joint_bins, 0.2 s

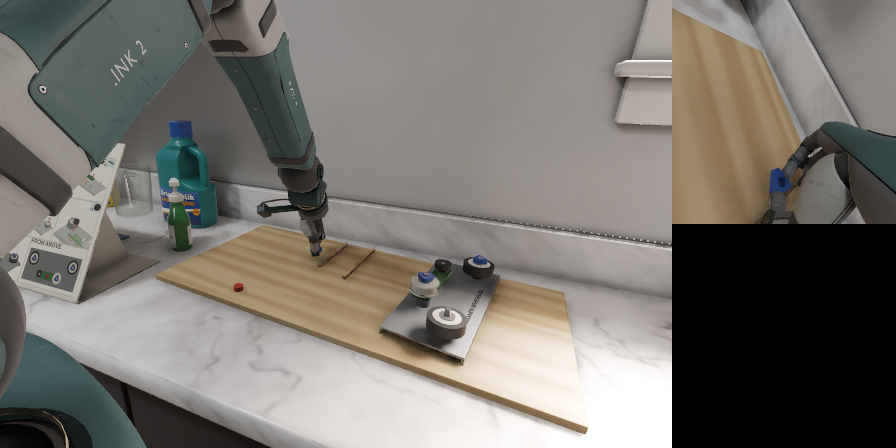R joints -21 43 95 3 -19, 657 230 31, 12 -16 -98, 81 58 0, 10, tips 18 28 107, 18 63 108, 6 44 66. Torso joints 689. Base. Camera 83 -232 362, 76 55 -34, 59 -80 3

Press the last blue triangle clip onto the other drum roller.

131 112 133 138 128 20 128 128 128 128 128 128 128 128 128 128 128 128 128
